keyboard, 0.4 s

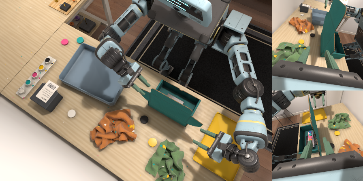R -7 891 358, 65 62 -44, -54 -2 -84, 36. L 228 940 147, -68 53 51, 60 0 80, 50. Base. Camera 1124, -5 93 37, 100 5 0

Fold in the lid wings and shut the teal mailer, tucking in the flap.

R> d30 f26 s13 q1 L> a8 f11 w17
